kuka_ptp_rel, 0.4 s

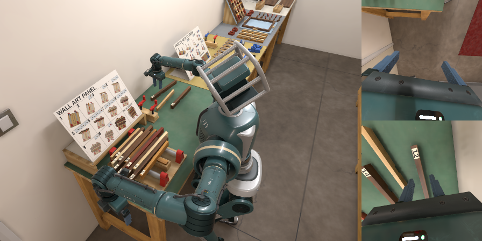R joints 87 55 -89 47 -90 87 -75, 536 -535 84, 0 0 -100, 92 -39 0, 39. L joints -2 118 3 104 118 -84 78, 369 448 230, 0 -1 -100, -90 43 0, 110. Torso joints 321. Base. Camera 54 796 1059, 17 -71 -68, -97 -24 1

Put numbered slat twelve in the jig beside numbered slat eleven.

R: PTP_REL {A1 -0.96, A2 0.83, A3 0.07, A4 0.02, A5 0.19, A6 -0.96, A7 -0.82}
L: PTP_REL {A1 0.42, A2 -0.04, A3 -0.19, A4 0.23, A5 -0.05, A6 -0.09, A7 0.12}
SET_base({forward -0.3, left 0.0, turn_left 0.00})
